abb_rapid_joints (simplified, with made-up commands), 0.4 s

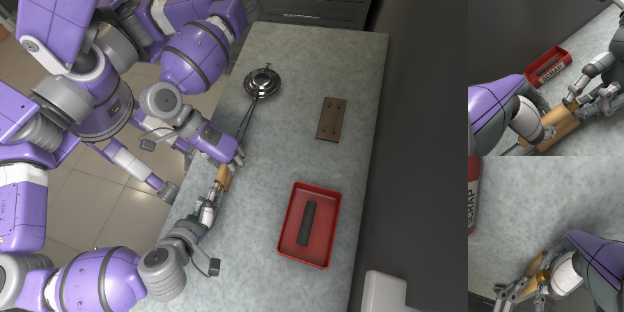R joints 115 53 -82 93 135 -73 113, 496 -71 65, -22 98 0, -12 -3 -99, 14, tips 13 30 124, 24 60 125, 6 60 125, -10 41 58. L joints 141 20 -93 117 68 -94 104, 486 -17 71, 0 -1 -100, -99 -14 0, 18, tips 14 -28 124, 21 -62 126, 4 -61 125, -13 -60 121. Torso joints 293. Base. Camera 714 -174 633, -35 30 -89, 84 52 -16
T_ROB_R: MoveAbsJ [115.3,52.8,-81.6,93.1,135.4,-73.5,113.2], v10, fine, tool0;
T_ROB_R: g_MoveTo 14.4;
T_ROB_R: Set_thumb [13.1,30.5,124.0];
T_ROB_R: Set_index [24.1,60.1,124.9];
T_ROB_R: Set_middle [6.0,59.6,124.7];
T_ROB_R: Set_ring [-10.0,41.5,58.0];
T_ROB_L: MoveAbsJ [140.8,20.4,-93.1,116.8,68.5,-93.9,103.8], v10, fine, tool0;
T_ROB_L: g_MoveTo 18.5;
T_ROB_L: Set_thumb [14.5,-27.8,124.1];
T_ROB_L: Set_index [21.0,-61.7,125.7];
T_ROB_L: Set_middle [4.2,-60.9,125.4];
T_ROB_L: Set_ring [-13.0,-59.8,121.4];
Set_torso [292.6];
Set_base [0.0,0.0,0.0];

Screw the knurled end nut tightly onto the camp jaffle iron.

T_ROB_R: MoveAbsJ [117.1,36.4,-89.3,64.8,155.6,-104.3,143.5], v300, fine, tool0;
T_ROB_R: g_MoveTo 0.5;
T_ROB_R: Set_thumb [17.2,46.7,118.9];
T_ROB_R: Set_index [22.9,54.1,123.1];
T_ROB_R: Set_middle [6.0,52.6,121.7];
T_ROB_R: Set_ring [-10.0,41.7,56.5];
T_ROB_L: MoveAbsJ [140.7,20.4,-93.2,116.8,68.4,-93.8,103.8], v10, fine, tool0;
T_ROB_L: g_MoveTo 3.8;
T_ROB_L: Set_thumb [13.9,-42.7,120.1];
T_ROB_L: Set_index [20.6,-53.7,122.8];
T_ROB_L: Set_middle [4.6,-57.1,124.0];
T_ROB_L: Set_ring [-12.8,-57.5,120.6];
Set_torso [293.5];
Set_base [0.1,0.0,0.0];
